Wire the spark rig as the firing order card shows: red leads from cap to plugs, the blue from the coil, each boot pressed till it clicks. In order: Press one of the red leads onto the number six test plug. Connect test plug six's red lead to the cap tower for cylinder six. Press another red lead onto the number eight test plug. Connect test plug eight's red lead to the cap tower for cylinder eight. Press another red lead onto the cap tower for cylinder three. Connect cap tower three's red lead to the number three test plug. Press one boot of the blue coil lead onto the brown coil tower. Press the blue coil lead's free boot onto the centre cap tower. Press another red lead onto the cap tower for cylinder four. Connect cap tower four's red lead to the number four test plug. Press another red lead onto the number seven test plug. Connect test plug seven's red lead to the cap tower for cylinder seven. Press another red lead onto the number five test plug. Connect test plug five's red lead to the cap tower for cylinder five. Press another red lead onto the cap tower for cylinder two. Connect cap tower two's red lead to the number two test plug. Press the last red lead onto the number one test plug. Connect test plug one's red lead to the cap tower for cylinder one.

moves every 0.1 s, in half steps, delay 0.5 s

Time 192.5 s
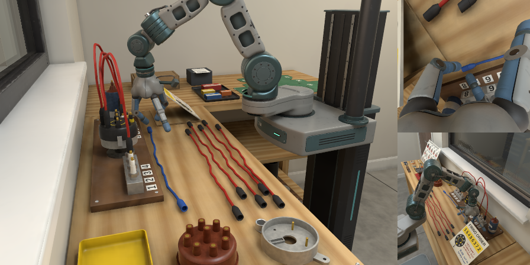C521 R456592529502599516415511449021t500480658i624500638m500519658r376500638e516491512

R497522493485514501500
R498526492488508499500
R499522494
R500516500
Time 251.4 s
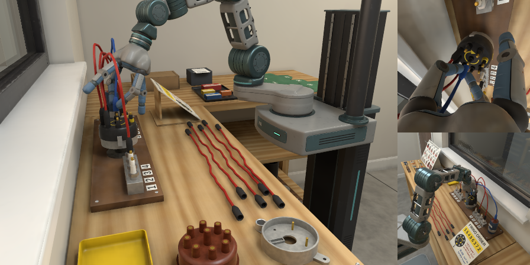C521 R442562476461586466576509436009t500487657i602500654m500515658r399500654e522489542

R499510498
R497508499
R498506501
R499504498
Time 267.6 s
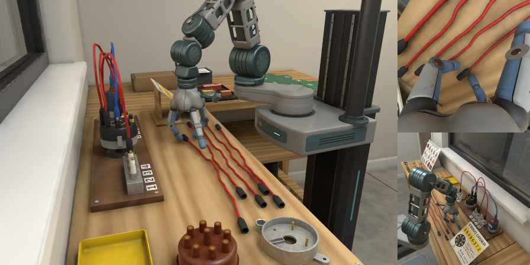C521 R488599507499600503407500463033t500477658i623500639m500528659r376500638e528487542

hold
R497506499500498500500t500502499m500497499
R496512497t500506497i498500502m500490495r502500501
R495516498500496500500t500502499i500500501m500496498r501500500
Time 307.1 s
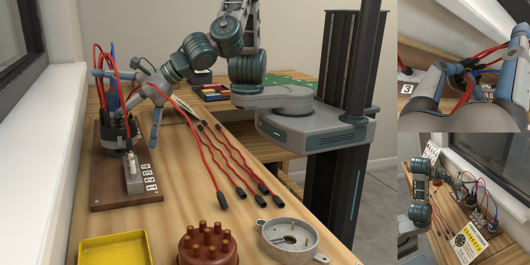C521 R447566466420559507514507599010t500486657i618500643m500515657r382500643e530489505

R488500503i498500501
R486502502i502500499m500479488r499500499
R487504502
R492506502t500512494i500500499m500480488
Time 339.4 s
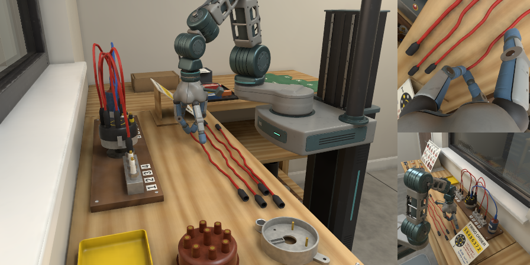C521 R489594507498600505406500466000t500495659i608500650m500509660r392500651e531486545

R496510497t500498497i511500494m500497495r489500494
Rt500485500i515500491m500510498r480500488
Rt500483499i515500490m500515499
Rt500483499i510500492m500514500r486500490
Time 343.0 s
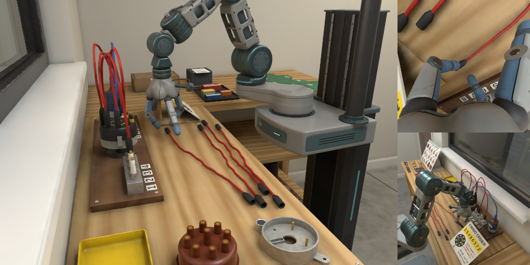C521 R469596522499600504408501460031t500475657i624500638m500525657r376500638e521489548

Rm500501500
Rt500504500m500496500
hold
Rt500504500
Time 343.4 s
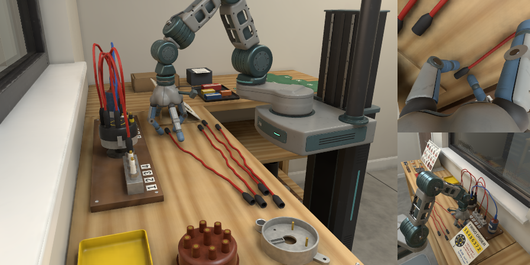C521 R471601523499600504408500460031t500475657i624500638m500524657r376500638e520490547

Rt500504500m500496500
Rt500504500m500496500
Rt500504500m500496500
Rt500504500m500496500
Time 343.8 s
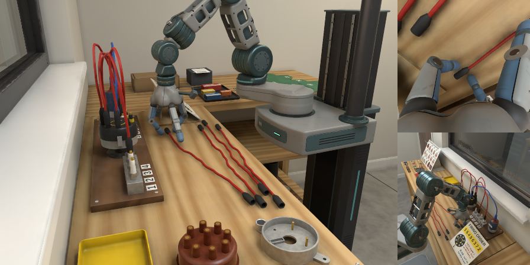C521 R471601523498600503408500461030t500476657i624500638m500524657r376500638e520490547

Rt500504500m500496500
Rt500504500m500496500
Rt500504500m500496500
Rt500504498i499500501m500494497r501500501
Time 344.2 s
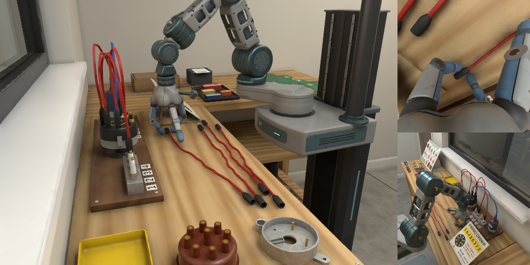C521 R471601523498600503408500461020t500481657i624500638m500520657r376500638e520490547

Rt500508495i496500504m500486492r503500503
Rt500512492i493500506m500479487r506500505
Ri493500506m500481489r507500505
Ri493500505r507500505
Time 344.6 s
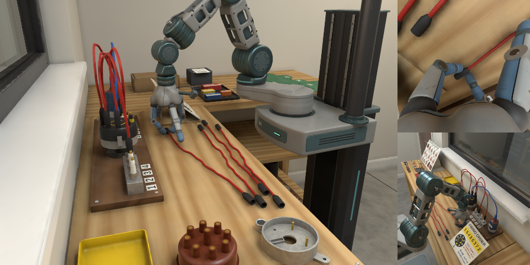C521 R471601523498600503408500461013t500485657i624500638m500517657r376500638e520490547

Ri493500505r507500505
Ri493500505r507500505
Ri493500505r506500504
Ri493500505r506500504
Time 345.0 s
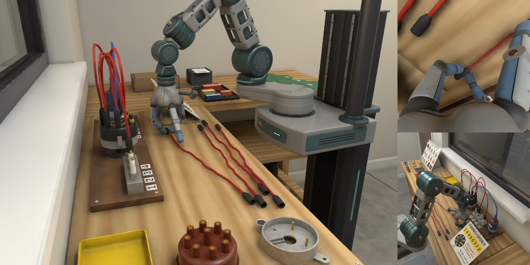C521 R471601523498600503408500461009t500486656i621500641m500515656r379500641e520490547

R500500500500500500500i493500504r506500504
Ri495500503r506500503
Rr506500503
Ri494500503r505500503
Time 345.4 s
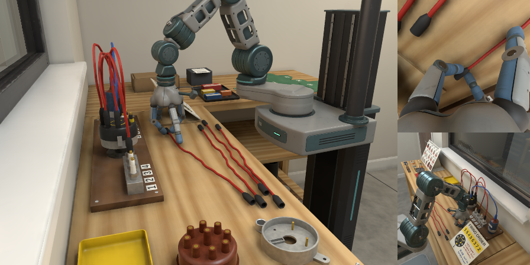C521 R471601523498600503408500461009t500487656i612500648m500514656r388500647e520490547

Rt500511494i495500503m500483490r502500502
Rt500505497i503500498m500490494r493500497
Rt500497500i512500491m500500499r483500489
Rt500494501i514500490m500505501r480500486
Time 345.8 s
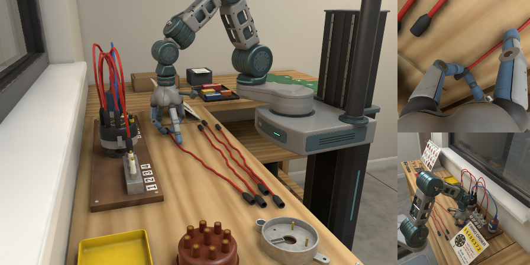C521 R471601523498600503408500461009t500487656i608500650m500515656r395500651e521490547

Rt500494502i514500489m500506502r486500490
Rt500495502r492500493
R500502500t500496502m500505502
R500504500i501500499
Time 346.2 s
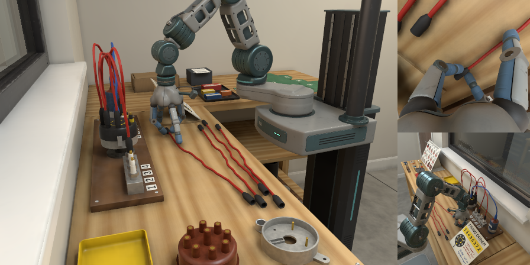C521 R471601523498600503408500461010t500486656i608500651m500515656r397500653e520490547

R500506500t500503501m500497501
Rt500504500
Rt500505500m500495500
Rt500506500m500494500
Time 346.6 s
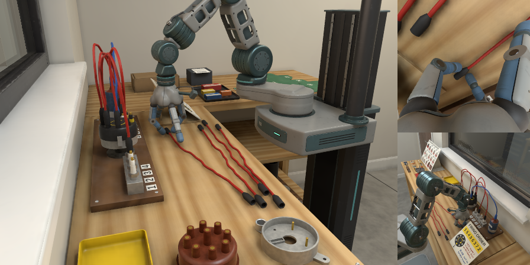C521 R471601523498600503408500461018t500482657i622500640m500518657r379500641e521490547

R501508502t500501500m500497500
Rt500504497i499500501m500492496
Rt500509494i495500505m500485491r504500503
Rt500514492i493500506m500479487r507500506
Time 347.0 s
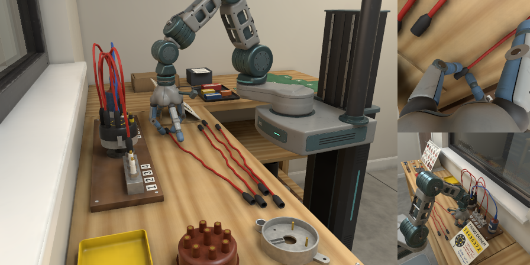C521 R470601523498600503408499461015t500484658i624500638m500517658r376500638e520490547

Rt500513493i493500506
Ri493500505m500481489r507500505
Rt500512494i493500505r507500505
Ri493500505r507500505
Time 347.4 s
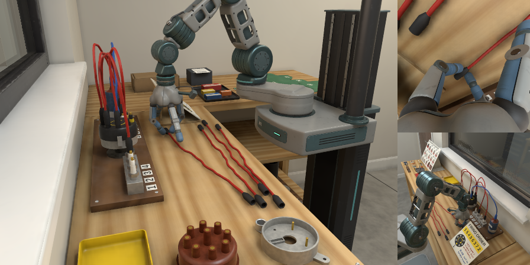C521 R470601522498600503408499461011t500485657i623500639m500515657r376500639e520490547

Ri493500505r507500505
R503500501i493500505r507500505
R504484500r507500504
R506462488502498499500i496500502r506500503
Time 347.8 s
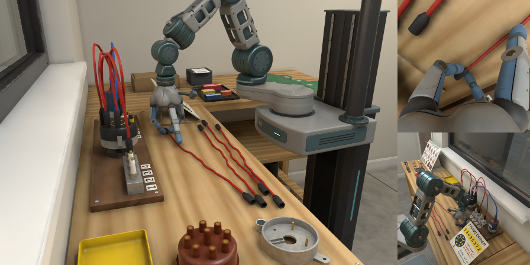C521 R470601523498600503408499461009t500486656i616500645m500514657r383500644e520490547

R509442467i501500499r504500502
R513428449500500500500i501500499r505500502
R517420443500504500500i497500502r505500502
R515420453496514506500
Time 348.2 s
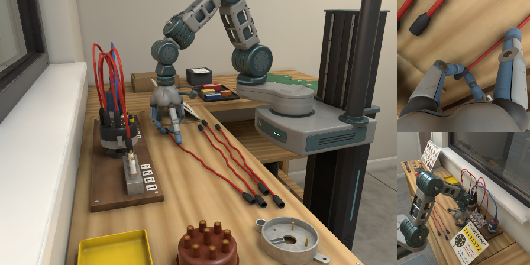C521 R470601523498600503408500461009t500486656i609500650m500514657r393500651e520490547

R511432472490534516500
R507444492483550524500
R506458504478556528500i501500499
R505466506475554527500
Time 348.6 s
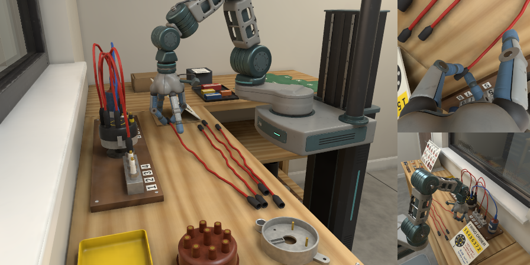C521 R473588515498600503408499461009t500486656i607500651m500514657r400500654e526487547

R502472508474552524500
R501476511473550522500i498500501
R497478512470548521500i496500502
R496480515468548522500
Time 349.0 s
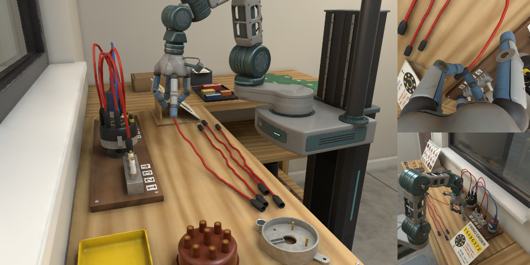C521 R475574510485599497402484487009t500486656i604500654m500514657r402500655e536484552

R495482518466548521500
R493486519466546521500i497500501e527502547
R492488521464542522500e520500537
R492490524460542523500i497500501e524496531
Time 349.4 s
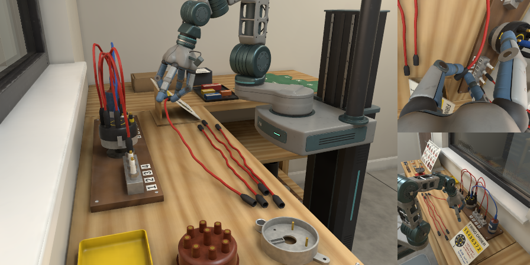C521 R474568511464592488410469529009t500486656i604500653m500514657r402500655e548483563

R490492525456542528500e524496522
R489494528454540529500e523494507
R484492532454534529500e523494491
R473494533458528529500e513496472
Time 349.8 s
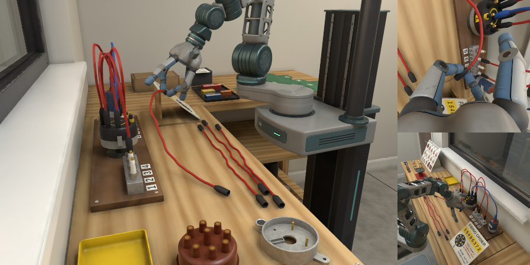C521 R472564515445581481431468565009t500486656i600500655m500514657r402500655e555485573

R454498533466522527500e495502456
R436506524476516520500e471510449
R424514508
R421520493497502504500
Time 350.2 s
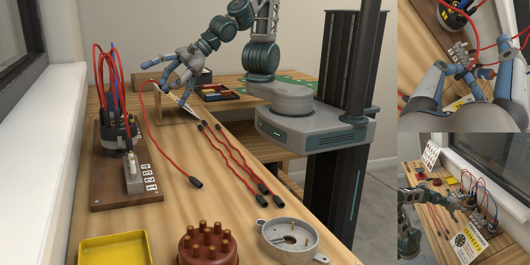C521 R470562520426564478457480588009t500486656i598500656m500514657r402500655e560484577

R422524484
R427524482
R431522480
R438520481
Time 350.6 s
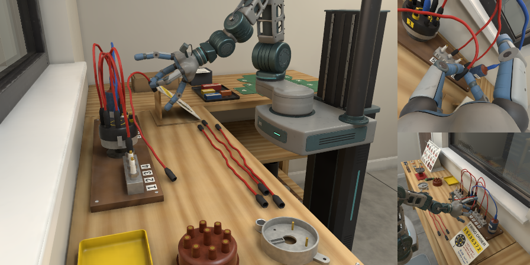C521 R461561527413544479475497597009t500486656i598500656m500514657r402500655e559484569

R448518485
R464512489
hold
R496500497
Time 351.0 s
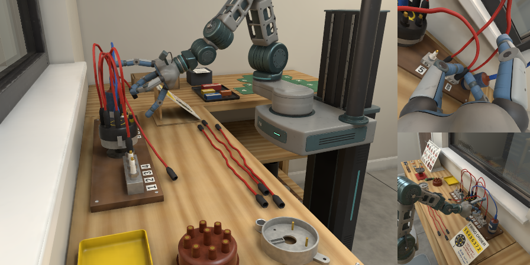C521 R443567524412542479476498597009t500486656i597500656m500514657r402500655e545487561

hold
hold
hold
hold
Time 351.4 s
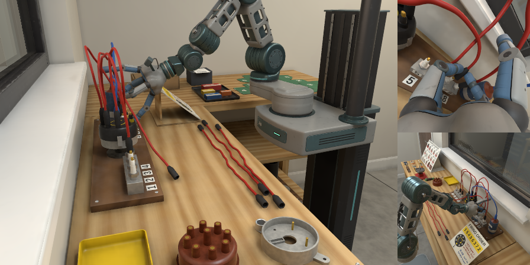C521 R433570521412542479476498597009t500486656i597500656m500514657r402500655e535490557

hold
R500504500497502499500
R500510500495504498500
R500516500
R500516500
R503516501
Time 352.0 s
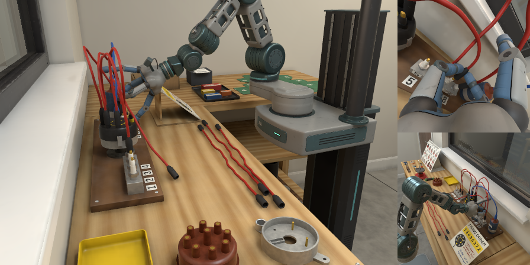C521 R433570521412542479476498597009t500486656i597500656m500514657r402500655e534491556

R503514501
R500510500
R498508501500500496500
R497504499504500480500
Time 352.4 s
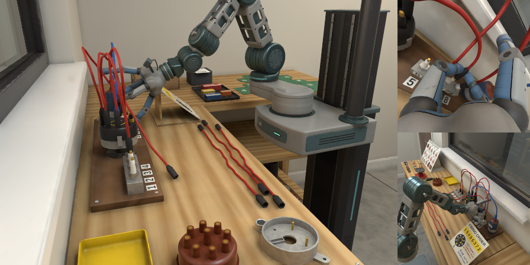C521 R433572521412542479477500597009t500486656i597500656m500514657r402500655e533491556

R497500499510500460500
R495498498514500445500
R492496497514500440500
R495498498512498450500
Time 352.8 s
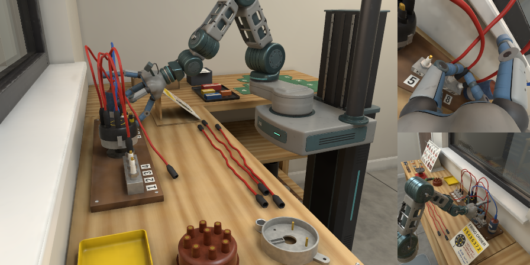C521 R433574521412542479477500597009t500486656i597500656m500514657r402500655e532492554

R495498498507498468500
R498502501500500496500
R503504501495502522500
R508506503489502543500
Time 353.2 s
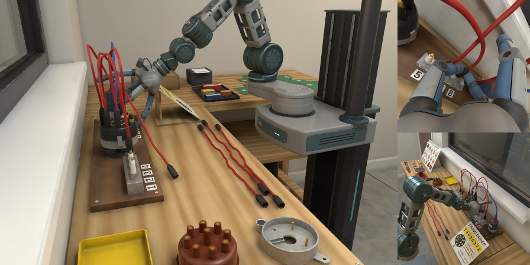C521 R433575522425563483478500597009t500487656i597500656m500514656r402500655e533489558

R511508504487500551500
R512506506489500543500e515512495
R508508503492500530500e505518491
R504512500497500517500e494512487
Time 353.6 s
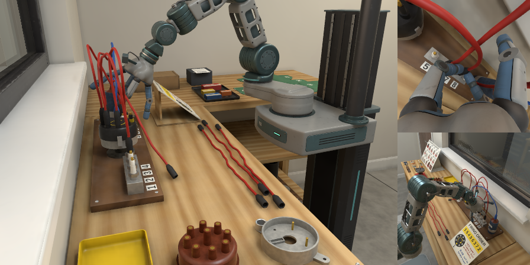C521 R433575521441580486477500597007t500487656i597500656m500513656r402500655e529489557

R503514501e490508489
R498512501
hold
hold
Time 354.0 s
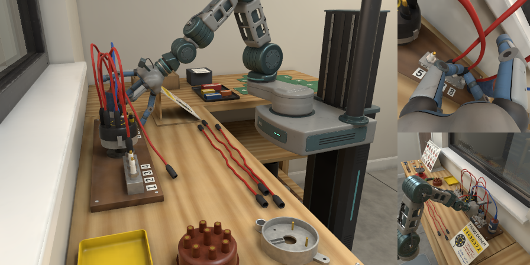C521 R435575522420556481477501597007t500487656i597500656m500513656r402500655e534490558

hold
hold
R496506502502500490500t500506497m500491495
R496504500505498482500t500501500m500501500
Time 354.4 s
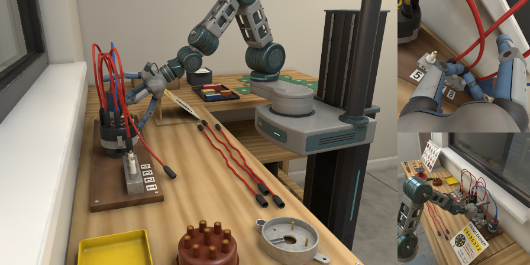C521 R435576522416550480477500597006t500487656i597500656m500513656r403500656e534491556

R493502499507498477500t500498500m500502500
R491498500506498475500t500496500m500503500
R491494500505498473500
R493494499508496474500t500498500i502500499r498500499
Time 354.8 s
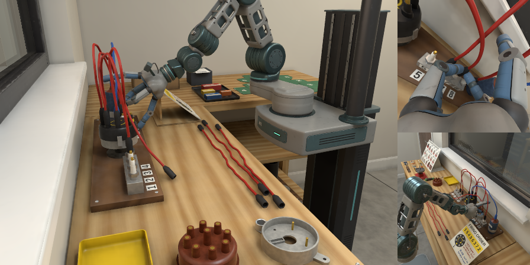C521 R435576522416550480477500597007t500487656i597500656m500513656r403500656e534491556

R495494498507496477500t500499500m500501500
R497496499504498480500t500499500
R497498499503500488500
hold
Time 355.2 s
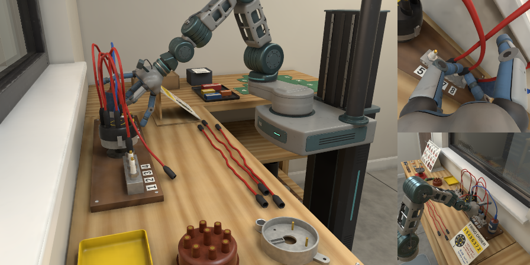C521 R434577522426565481476500597013t500484656i597500656m500516656r403500656e533490558

R500500500500500500500m500499500
hold
hold
R497500499t500499500
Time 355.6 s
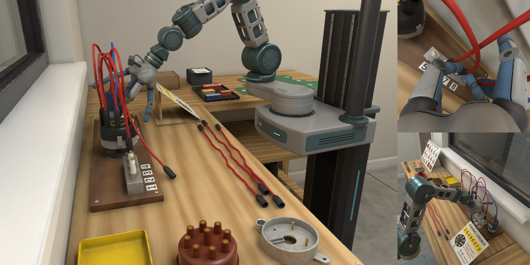C521 R434576522438576483474501597015t500483656i599500655m500517656r401500655e531489559

Rt500501501i525500483m500498501r475500483
hold
Rt500497501m500497501
Rt500508495i505500496m500485491r495500496
Rt500520487i496500504m500470478r502500502
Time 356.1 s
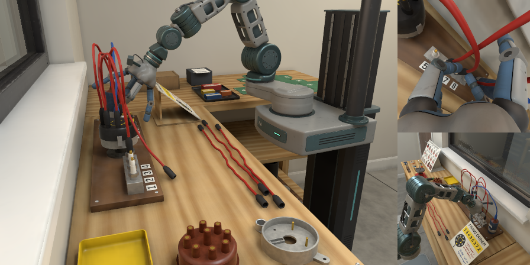C521 R434576522438577483474500596015t500483656i599500655m500516656r401500655e531489558

Rt500528481i493500505m500461466r505500504
Ri493500505m500462468r507500505
Ri493500505r507500505
R502500499t500525483i493500505r507500505
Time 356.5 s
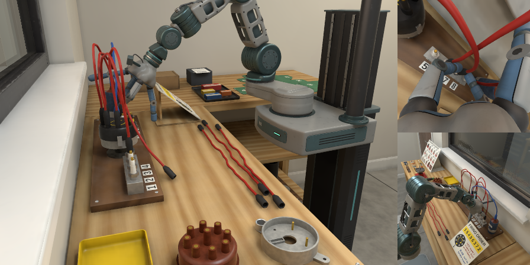C521 R434576522438577483474500596013t500483657i622500639m500515657r378500639e531489558

R502504499i493500505r506500504
R502510499i493500505r506500504
R502516499i493500504r506500504
R502522499i493500504r505500503
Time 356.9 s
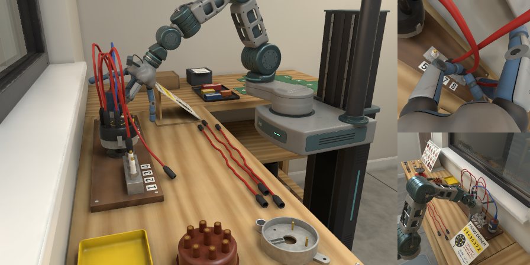C521 R434576522438577483474500597008t500485655i615500645m500513656r383500644e530489558

R502526499i493500504r505500503
R502528499i493500503r505500503
R502530499
R502530499i497500501m500462468r504500503
